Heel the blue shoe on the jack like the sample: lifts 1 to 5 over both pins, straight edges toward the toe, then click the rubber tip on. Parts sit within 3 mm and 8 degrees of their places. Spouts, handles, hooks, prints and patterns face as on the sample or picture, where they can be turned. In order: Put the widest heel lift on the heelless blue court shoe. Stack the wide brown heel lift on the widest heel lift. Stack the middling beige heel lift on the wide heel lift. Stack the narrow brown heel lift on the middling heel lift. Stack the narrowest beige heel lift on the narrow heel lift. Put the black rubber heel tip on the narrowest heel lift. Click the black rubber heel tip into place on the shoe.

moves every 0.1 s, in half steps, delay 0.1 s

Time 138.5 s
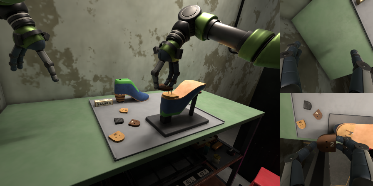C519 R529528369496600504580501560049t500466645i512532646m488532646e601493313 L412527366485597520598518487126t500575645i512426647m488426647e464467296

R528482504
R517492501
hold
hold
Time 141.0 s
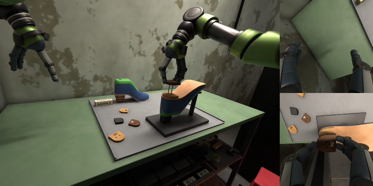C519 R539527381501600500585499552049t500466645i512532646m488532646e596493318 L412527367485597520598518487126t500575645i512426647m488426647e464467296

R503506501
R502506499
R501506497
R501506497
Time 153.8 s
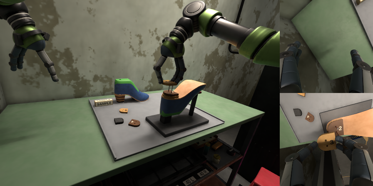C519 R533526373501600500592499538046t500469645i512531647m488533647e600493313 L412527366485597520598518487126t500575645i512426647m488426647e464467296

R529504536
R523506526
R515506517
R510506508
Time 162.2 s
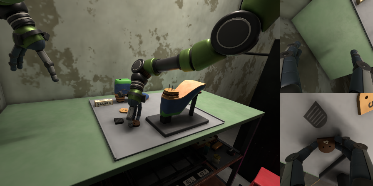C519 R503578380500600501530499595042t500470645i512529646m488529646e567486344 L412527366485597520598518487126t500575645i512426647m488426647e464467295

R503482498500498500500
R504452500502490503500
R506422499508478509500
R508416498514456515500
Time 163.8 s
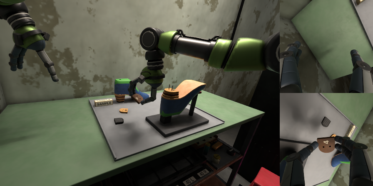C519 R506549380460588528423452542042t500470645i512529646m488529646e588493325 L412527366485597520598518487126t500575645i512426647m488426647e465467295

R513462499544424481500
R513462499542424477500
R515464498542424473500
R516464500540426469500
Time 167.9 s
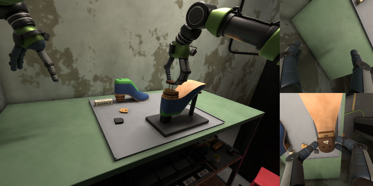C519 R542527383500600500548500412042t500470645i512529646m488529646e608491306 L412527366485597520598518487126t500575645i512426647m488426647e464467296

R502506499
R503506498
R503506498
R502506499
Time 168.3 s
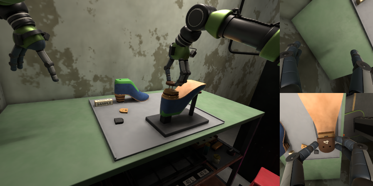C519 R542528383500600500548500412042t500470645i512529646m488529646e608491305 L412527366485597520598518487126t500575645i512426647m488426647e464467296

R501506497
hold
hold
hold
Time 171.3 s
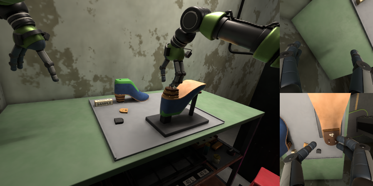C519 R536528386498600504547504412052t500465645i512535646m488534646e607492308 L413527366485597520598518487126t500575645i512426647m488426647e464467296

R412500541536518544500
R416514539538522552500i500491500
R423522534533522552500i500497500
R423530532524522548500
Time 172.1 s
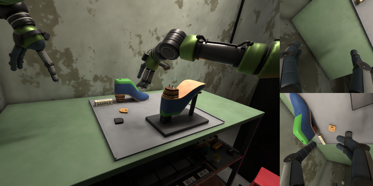C519 R505537401462586534512541409053t500465645i512535646m488534646e602493315 L413527366485597520598518487126t500575645i512426647m488426647e464467296

R433580533455528468500
R448580526452526459500
R460582519454522458500
R469586514461518463500
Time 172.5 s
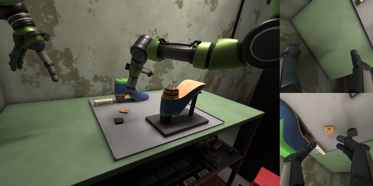C519 R494552406483597515501515401053t500465645i512535646m488534646e579491331 L412528367485597520598518487126t500575645i512426647m488426647e464467296

R482584509474512471500
R490574503485506483500
R500554500
R502532499
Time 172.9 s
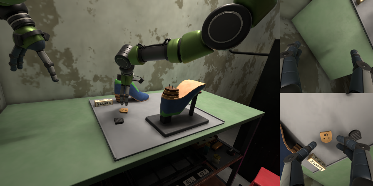C519 R491565408499600501495501400052t500465645i512535646m488534646e560483343 L412528367485597520598518487126t500575645i512426647m488426647e465468295

R503514498
hold
hold
hold
R503510501
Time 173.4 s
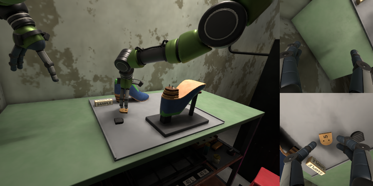C519 R491569408500600500495500400053t500465645i512535646m488534646e557482345 L412527366485597520598518487126t500575645i512426647m488426647e465468295

R505520501499500498500
R505530501
R505532501
R504532500
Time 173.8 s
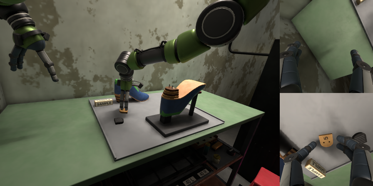C519 R491572408500600499495499400053t500465645i512535646m488534646e556480346 L412527366485597520598518487126t500575645i512426647m488426647e465468295

R503528498
R502520499
R502516499
hold
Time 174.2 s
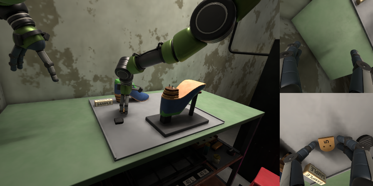C519 R491577408501600499495499400053t500465645i512535646m488534646e552478349 L412528366485597520598518487126t500575645i512426647m488426647e465468295

R503506498t500504500i500496500m500496500
Rt500510500i500488500m500489500
Rt500503500i500498500m500498500
Rt500506499i500495499m500496499
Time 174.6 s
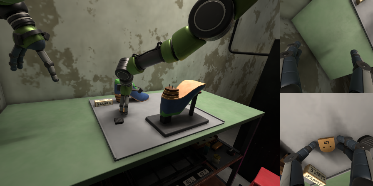C519 R491578408500600500495500400049t500467645i512534646m488532646e551477350 L413527366485597521598518487126t500575645i512426647m488426647e465467296

Rt500509498i500492499m500495499
Ri500491499
hold
Ri500491499m500495499
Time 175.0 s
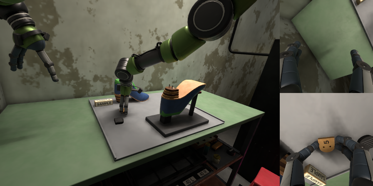C519 R491578408500600499495499400040t500473644i512532646m488528646e551477350 L412527366485597521598518487126t500575645i512426647m488426647e464467296

Rt500506499i500495500m500493499
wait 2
R505498497
R505488497
R505460497501500502500
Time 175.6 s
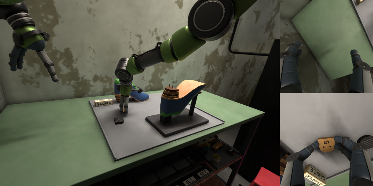C519 R491578408500600499495499400038t500473644i512528646m488528646e551477350 L412527366485597521598518487126t500575645i512426647m488426647e464467296

R505428497504498507500t500507499m500493499
R511406491514494515500
R520400486525488527500
R529402483536484537500
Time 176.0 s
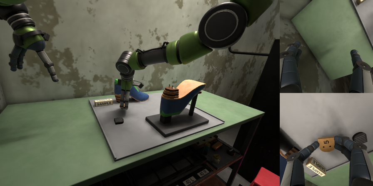C519 R491569408497600502496502400038t500473645i512528646m488528646e560483343 L412528367485597520598518487126t500575645i512426647m488426647e465468295

R536408478544480543500
R547410474549476543500
R555410467549472536500
R567410460540468520500
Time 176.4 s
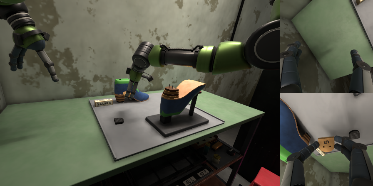C519 R496552405473593524504526403038t500473645i512528646m488528646e583492328 L412527366485597521598518487126t500575645i512426647m488426647e465467295

R572414457527468502500
R573424459509470483500
R568436462493474469500
R565448464478476459500
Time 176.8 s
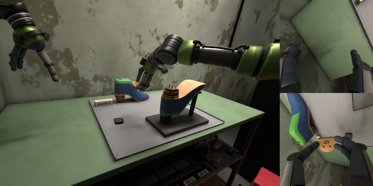C519 R506539400462586534517543411038t500473645i512528646m488528646e602493315 L413527366485597520598518487126t500575645i512426647m488426647e464467296

R562456463470476453500
R567462460463476450500
R574464456462478453500
R576470455470482465500
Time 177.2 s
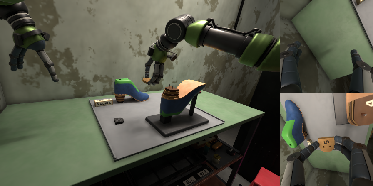C519 R519530392484597516540521411038t500473645i512528646m488528646e602493314 L412527367485597520598518487126t500575645i512426647m488426647e464467296

R572478457478488476500
R555488467
R536494478
R517498490
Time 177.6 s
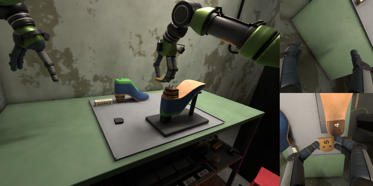C519 R531526385500600501549501413038t500473645i512528646m488528646e602493313 L412527367485597520598518487126t500575645i512426647m488426647e464467296

hold
hold
hold
hold
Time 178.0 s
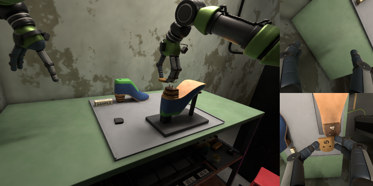C519 R533526384500600500549500413038t500473645i512528646m488528646e603493312 L412527366485597520598518487126t500575645i512426647m488426647e464467296

hold
hold
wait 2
R508500498
R517500497498500501500
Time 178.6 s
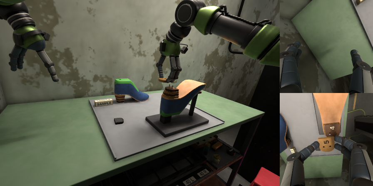C519 R533526384501600500549500413038t500473645i512528646m488528646e603493312 L412527366485597520598518487126t500575645i512426647m488426647e464467296

R527500495
R535500496
R536502495
R534504494
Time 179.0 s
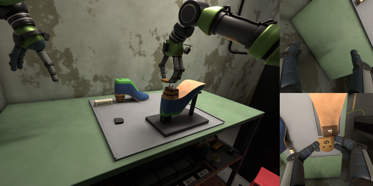C519 R537526383500600499549499413038t500473645i512528646m488528646e605492310 L412527367485597520598518487126t500575645i512426647m488426647e464467296

R526506496
R517508497
R511508498
R506508499
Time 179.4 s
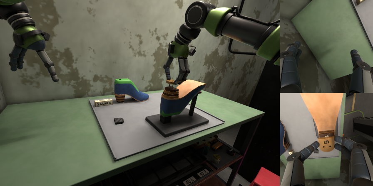C519 R541527383500600499549499413038t500473645i512528646m488528646e608492307 L413527366485597520598518487126t500575645i512426647m488426647e464467296

R503506498498500501500
R502506499
R502506499
R502506499
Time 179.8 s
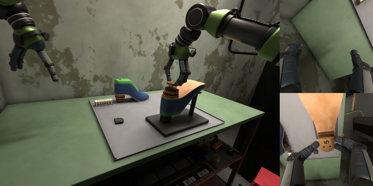C519 R542528383500600498549499413038t500473645i512528646m488528646e608491306 L412527367485597520598518487126t500575645i512426647m488426647e464467296

R502504499
R502504499
hold
hold
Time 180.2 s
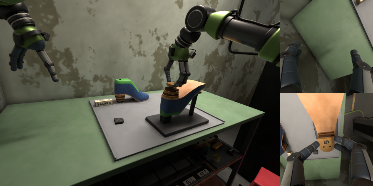C519 R542529383500600498549499413038t500473645i512528646m488528646e608491306 L412527366485597520598518487126t500575645i512426647m488426647e464467296

hold
R501506497
R501510497
R501512497
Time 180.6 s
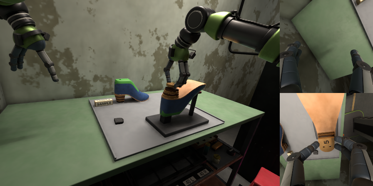C519 R542530383500600498549499413038t500473645i512528646m488528646e608491306 L412527366485597520598518487126t500575645i512426647m488426647e464467296

R503512498
hold
Rt500505499m500494499
Rt500502500i500499500m500498500
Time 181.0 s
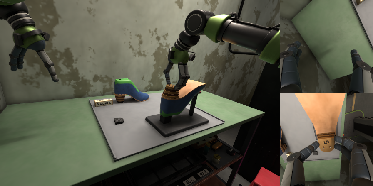C519 R542532383500600498549499413038t500473645i512528646m488528646e608491305 L412527366485597520598518487126t500575645i512426647m488426647e464467296

Rt500499500i500501500m500501500
Rt500498500i500502500m500502500
Rt500497500i500504500m500504500
Rt500496500i500505500m500504500
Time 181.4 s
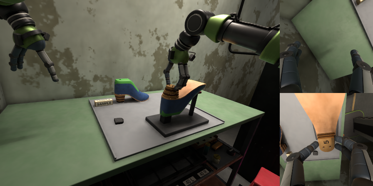C519 R542532383500600498549499413041t500471645i512529646m488529646e608491305 L412527366485597520598518487126t500575645i512426647m488426647e464467296

Rt500496500i500503500
Ri500502500
Rt500497500
Ri500501500m500501500
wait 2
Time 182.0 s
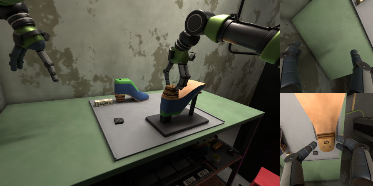C519 R542532383500600498549499413051t500466645i512533646m488533646e608491305 L412527366485597520598518487126t500575645i512426647m488426647e464467296

hold
R496492498
R487482498502502499500
R460474499505506504500
R432474496511514510500
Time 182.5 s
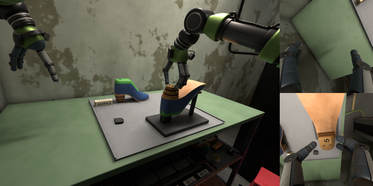C519 R541530383500600499549499413051t500465645i512533646m488533646e608491306 L412527366485597520598518487126t500575645i512426647m488426647e464467296

R420482494518526522500
R423492492521538532500
R436500494522546541500
R447504492520548546500
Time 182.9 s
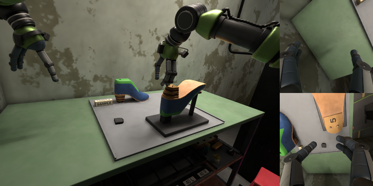C519 R529528382490599508536511407051t500465645i512533646m488533646e608492310 L412528367485597520598518487126t500575645i512426647m488426647e464467296

R452508494516550546500
R450510495510552548500
R447516497501554548500
R442518497494558548500
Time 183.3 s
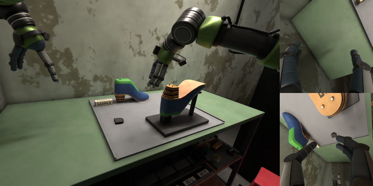C519 R518529382467591526498526404051t500465645i512533646m488533646e612491311 L413527366485597520598518487126t500575645i512426647m488426647e464467296

R438522497482560541500
R433526498471564534500
R433530498461566521500
R436532498456566508500
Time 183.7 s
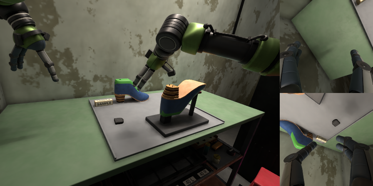C519 R508533382457585530463514408051t500465645i512533646m488533646e605493316 L412527367485597520598518487126t500575645i512426647m488426647e464467296

R439534499452564494500
R443534499450562483500
R446536500453560472500
R451540499456558466500
